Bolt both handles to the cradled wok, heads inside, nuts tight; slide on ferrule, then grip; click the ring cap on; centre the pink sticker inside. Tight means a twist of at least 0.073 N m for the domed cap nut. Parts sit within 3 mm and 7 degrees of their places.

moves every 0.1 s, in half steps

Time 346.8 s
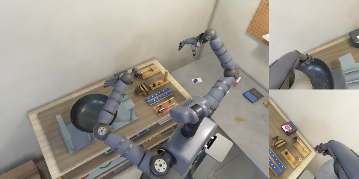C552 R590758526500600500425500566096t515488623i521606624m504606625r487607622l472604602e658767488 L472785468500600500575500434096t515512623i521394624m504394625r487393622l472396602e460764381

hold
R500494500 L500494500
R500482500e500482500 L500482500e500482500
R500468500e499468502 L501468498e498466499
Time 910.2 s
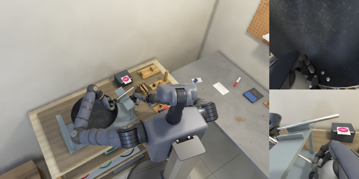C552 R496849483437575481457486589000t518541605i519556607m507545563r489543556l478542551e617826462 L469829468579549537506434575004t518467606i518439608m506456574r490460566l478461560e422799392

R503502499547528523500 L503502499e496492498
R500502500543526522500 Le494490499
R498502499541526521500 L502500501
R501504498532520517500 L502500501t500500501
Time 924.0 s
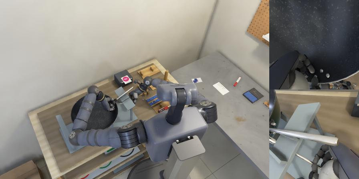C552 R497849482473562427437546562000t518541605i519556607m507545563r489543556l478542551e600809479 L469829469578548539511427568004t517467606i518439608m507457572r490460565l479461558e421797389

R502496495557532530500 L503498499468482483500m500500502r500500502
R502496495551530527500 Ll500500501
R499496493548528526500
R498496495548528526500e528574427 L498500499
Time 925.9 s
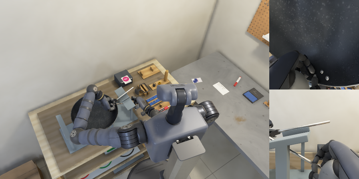C552 R495848484424559526485446583000t518541605i519556607m507545563r489543556l478542551e611843426 L469829469579548539504433574001t517465606i518441608m507457574r490460566l479461559e422798392

L504502502t500496500i501505500
Lt500503500i500505500
hold
Lt501501499i500500499
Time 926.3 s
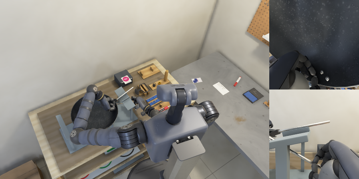C552 R495848484424559526486446583000t518541605i519556607m507545563r489543556l478542551e611843426 L469830469579548539504433574000t517466606i519446608m507457574r490460566l479461559e422799392

Lt501497498i501501498m500500498r500500498l500500498
Lt501496498i501502498m500500497r500500497l501500497
Lt500496499m500500497
Li500504499m500500497r500500497l501499497
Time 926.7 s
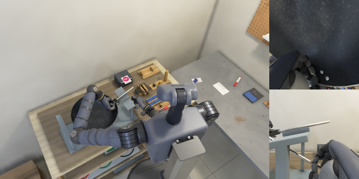C552 R495848485424559526486446583000t518541605i519556607m507545563r489543556l478542551e611843426 L470830469579548539504433574000t518465605i519445607m507456571r490460563l479461557e422799392

Lm500500497r500500497
Lm500500497l500500498
Lm500500497r500500497l500500498
hold
R501498498500498500500 Lm500500497r500499497l500499498
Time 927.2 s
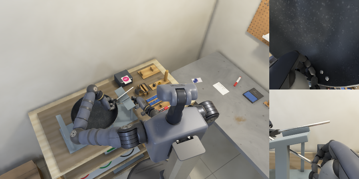C552 R495848485424560526485446583000t518541605i519556607m507545563r489543556l478542551e611843426 L469830469579548539504433574000t517465606i519445607m507456567r490460559l479460553e422799392

R500496500489492495500e518484557 L502500501509504504500
R501496503471482487500 L502500501521512512500
R502500505461474480500 L502500501528518515500m500499498r500499499l500499499
R501502503455472478500 L502502501532520517500t500497499i500503499m500499499
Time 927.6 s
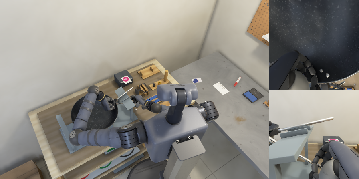C552 R495849484429570502469467589000t518541605i519556607m507545563r489543556l478542551e616837444 L469830469579548539516423562000t518465606i519445607m507456564r490459557l478459552e421798389

R502500501452472476500e510420629 L502502501534520517500r499498499
R502498501450468475500 L502500501536520518500t501496498i501503498
R501498503451468473500 L501502503538522517500i501504498
R501498507449470473500e471432575 L501502503538522517500t500495498m500500499
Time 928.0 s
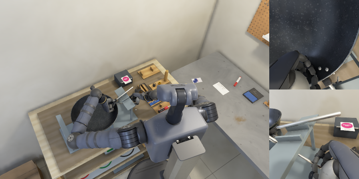C552 R496849483448576461447507585000t518541605i519556607m507545563r489543556l478542551e615819469 L469830469578548540535413535000t518465606i519445607m507455564r489457557l478458552e419796383

R500500504448468474500e458454549 L499502502537522519500r500500499
R498500504447468476500 L501500503537522519500
R498500505442466472500 L502502501541524521500
R498500504439462470500 L501502503545526522500
